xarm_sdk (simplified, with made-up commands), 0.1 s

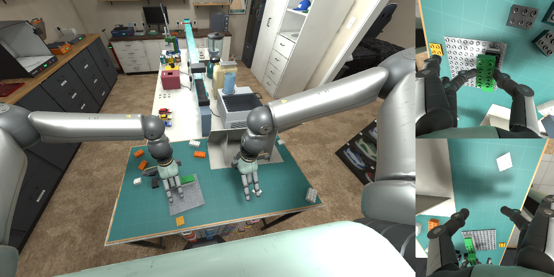R 381 -197 135, 0 0 -100, -99 -15 0, 59, tips 0 -39 145, 23 101 131, 0 38 146, -23 102 129. L 416 102 92, -12 -2 -99, 98 17 -12, 25, tips 0 22 144, 23 -83 143, 0 -20 145, -23 -78 145. Base. Camera 132 -12 697, 64 -10 -76, -15 -99 0
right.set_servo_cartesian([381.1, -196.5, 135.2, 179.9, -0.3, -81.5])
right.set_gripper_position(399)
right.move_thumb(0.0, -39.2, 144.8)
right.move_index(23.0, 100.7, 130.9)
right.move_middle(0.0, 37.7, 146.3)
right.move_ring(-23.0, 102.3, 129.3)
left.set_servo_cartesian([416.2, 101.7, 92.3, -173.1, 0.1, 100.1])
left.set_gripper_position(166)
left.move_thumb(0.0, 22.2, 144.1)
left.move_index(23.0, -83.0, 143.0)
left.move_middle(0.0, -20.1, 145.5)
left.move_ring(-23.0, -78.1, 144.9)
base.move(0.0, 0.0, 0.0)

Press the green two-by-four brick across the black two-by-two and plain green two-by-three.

right.set_servo_cartesian([381.0, -196.6, 135.2, 179.9, -0.2, -81.5])
right.set_gripper_position(402)
right.move_thumb(0.0, -40.3, 144.7)
right.move_index(23.0, 103.6, 128.0)
right.move_middle(0.0, 37.6, 146.2)
right.move_ring(-23.0, 102.3, 129.4)
left.set_servo_cartesian([416.3, 101.7, 92.3, -173.1, 0.1, 100.1])
left.set_gripper_position(68)
left.move_thumb(0.0, -8.2, 129.3)
left.move_index(23.0, -77.9, 145.1)
left.move_middle(0.0, 22.4, 119.6)
left.move_ring(-23.0, -77.7, 145.1)
base.move(-0.1, 0.1, 0.0)
